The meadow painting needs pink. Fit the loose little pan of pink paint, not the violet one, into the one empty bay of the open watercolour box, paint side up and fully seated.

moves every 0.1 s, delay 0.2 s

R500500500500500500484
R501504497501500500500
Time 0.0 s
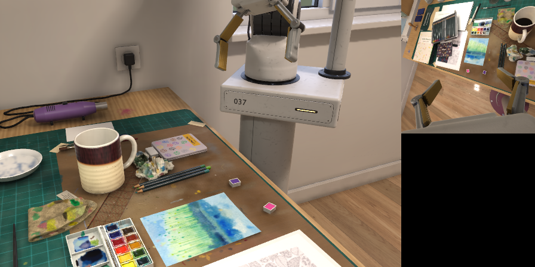C526 R525548423488584447425527560144

R503509493503499500468
R505518486507499500500
R508527481510499501475
R509534478511499502500
R510537477511499503482
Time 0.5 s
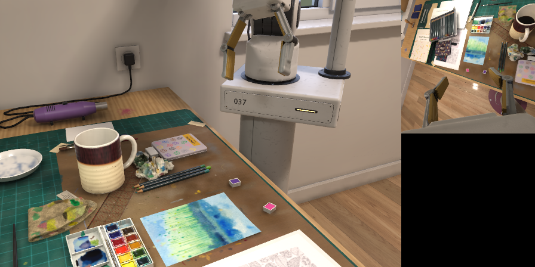C526 R526551421489586451424525561108

R509537478509500503500
R508537479508501504481
R507536481507501504500
R507535482506501505482
R507535483505501504500
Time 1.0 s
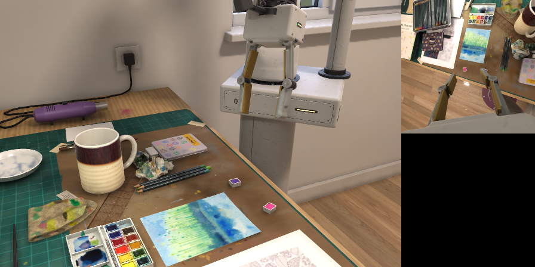C526 R530566412485592464423513563065

R506535483503501504482
R506536484502502504500
R506536485501502504500
R506537485501502503500
R506538486500502503500
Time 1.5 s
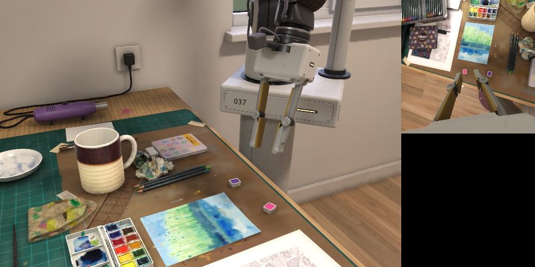C526 R532579406479593470424504565034

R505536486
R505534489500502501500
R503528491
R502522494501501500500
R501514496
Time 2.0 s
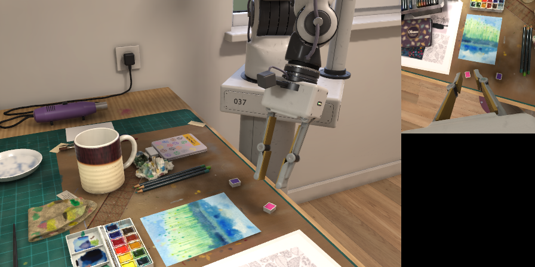C526 R534595400475592471426501567034

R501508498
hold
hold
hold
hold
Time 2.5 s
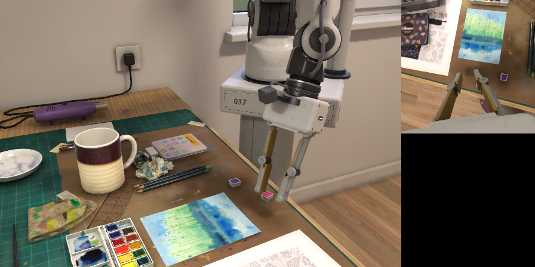C526 R535600399475593472426500567034

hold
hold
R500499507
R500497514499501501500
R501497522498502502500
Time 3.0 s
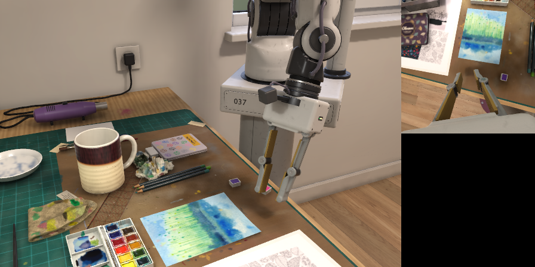C526 R535600398475593472426500567034

R501497526497503503500
R501498529497503503500
R501499529497503502500
R501500526
R501501521
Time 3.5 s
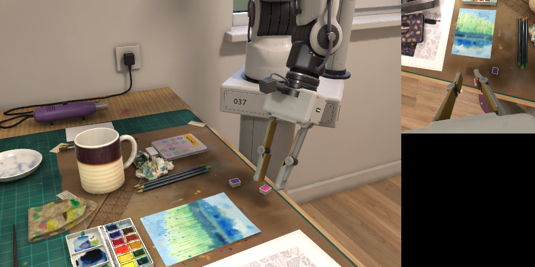C526 R535599408471591470428500569034

R500501514501501500500
hold
hold
hold
R500500500500500500500
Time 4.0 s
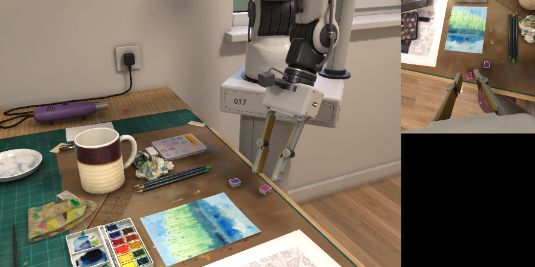C526 R535599414470591470429500571034

hold
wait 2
R499506499
R497512497500499500500
R496517497
R497518497
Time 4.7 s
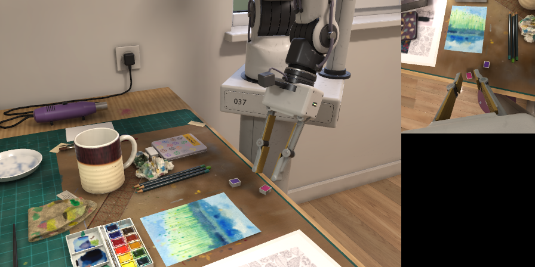C526 R535599414470591470429500571034

R499515498
R499511499
R500507499
R500504500
hold
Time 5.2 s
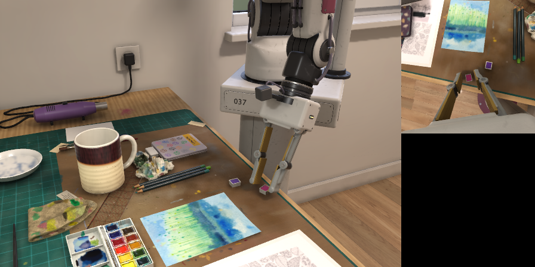C526 R534606413470591470429500570034

hold
hold
R500500500500499500480
hold
hold
hold
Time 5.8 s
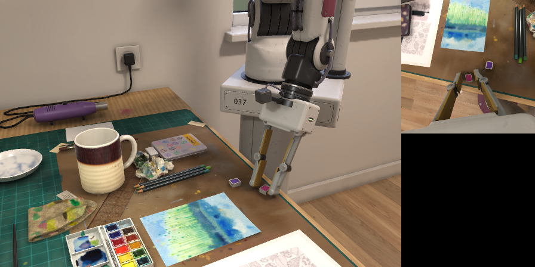C526 R534607413471591470429500570034

hold
hold
hold
R500495500
R500490500
R498483499
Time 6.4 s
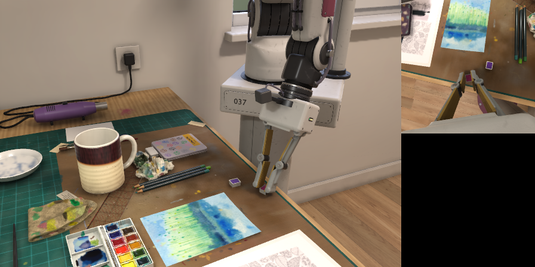C526 R534607413471591470428500570016

R496478498
R493479497
R492483496
R493490497
R496494498
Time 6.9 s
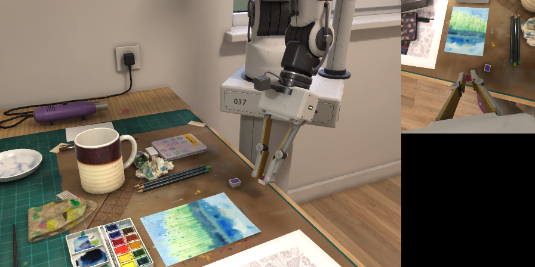C526 R533600413471591470428500569016

hold
hold
hold
hold
R492498497500502501500
R482495493499504502500
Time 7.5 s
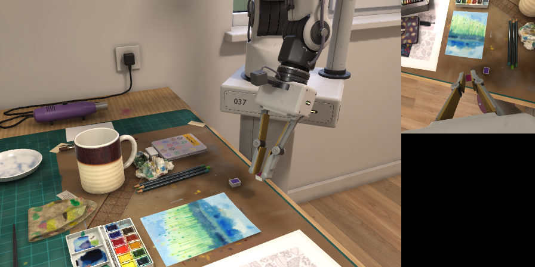C526 R531597412471591470428500569016

R466492486499507503500
R452490480500509503500
R442491475501511503500
R437492473501511503500
R435494473501511502500
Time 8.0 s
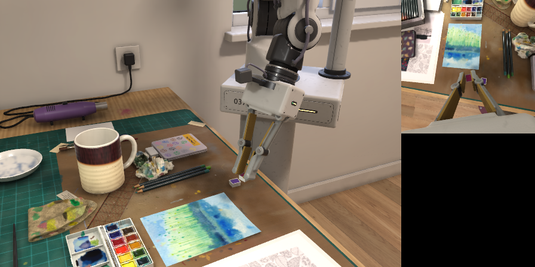C526 R520595408466590472434498575016

R435496473501510501500
R435497473501510500500
R435499472500509499500
R436501472500508498500
R437504473499506498500
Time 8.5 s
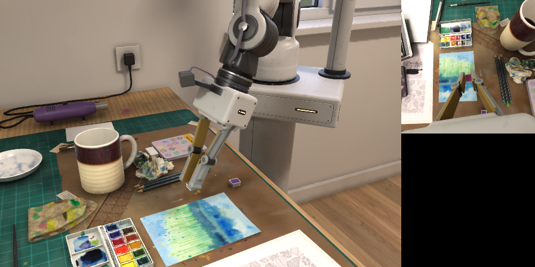C526 R497593398462590478444496583016

R443506475499505498500
R450508479498504498500
R463507484498503499500
R475506489498503500500
R487504494
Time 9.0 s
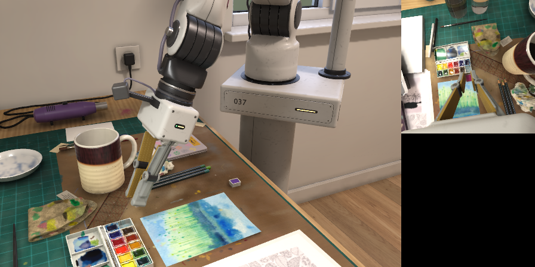C526 R471595387463591481453499588016

hold
hold
R499500499
hold
hold
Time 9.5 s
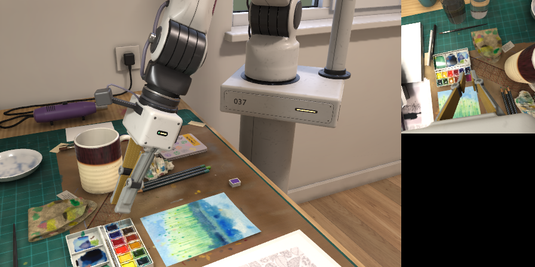C526 R466597385463591481455500589016

R500505499
R500510499500501501500
R500514498
R501515498
R500513499
R500511499
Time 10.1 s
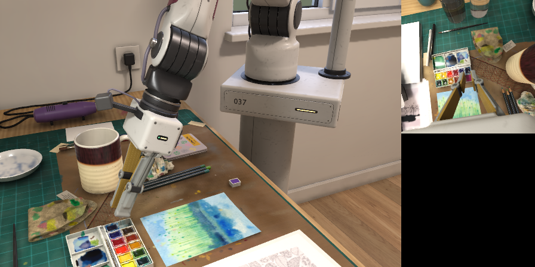C526 R466599385462591481455500589016

R500508500
R500506500
R500504500
R500503500
hold
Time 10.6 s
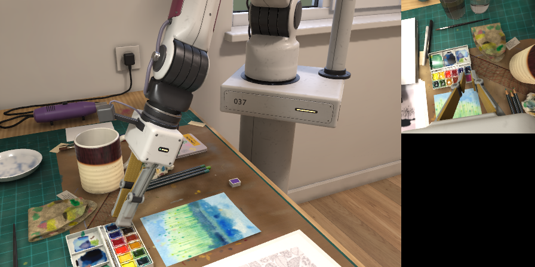C526 R466603384462590481455500590016

hold
hold
R500500500501500500507
hold
hold
hold
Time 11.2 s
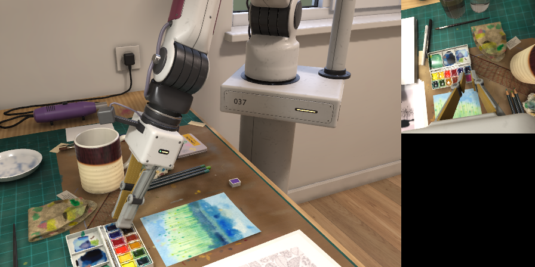C526 R466604384462590481455500590016

hold
R500496500499500500500
R500491500499500500537
R502481501498500501500
R504472502
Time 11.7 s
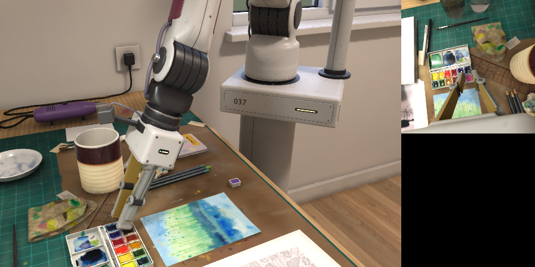C526 R466604384462590482455499590027

R508464504
R511461506501500499500
R511467506
R509476505
R506487504
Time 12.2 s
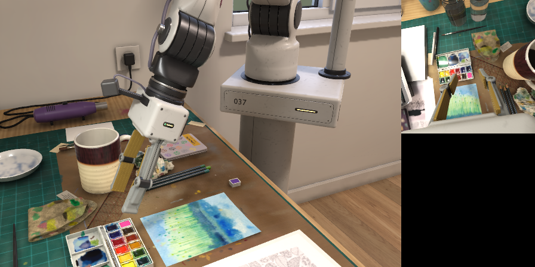C526 R469592386461590480455500590060

hold
hold
hold
hold
hold
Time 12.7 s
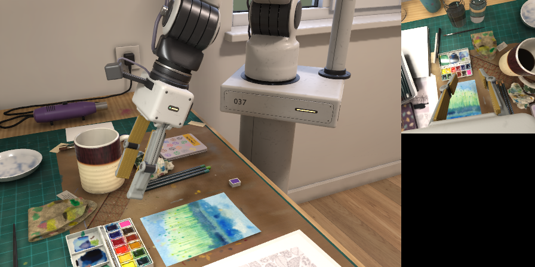C526 R471587387462590481455500589060

hold
hold
hold
hold
hold
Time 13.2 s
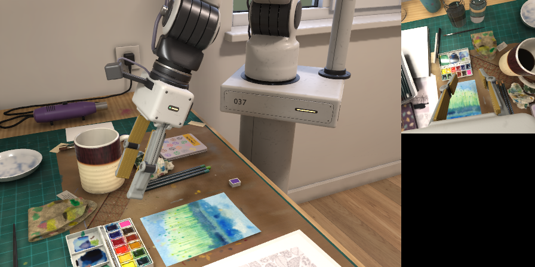C526 R471587387462590481455500590060

hold
hold
hold
hold
hold
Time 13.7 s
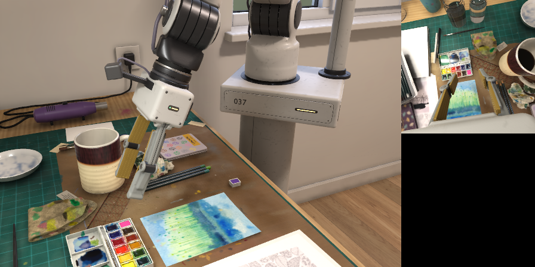C526 R471587387462590481455500590060

done
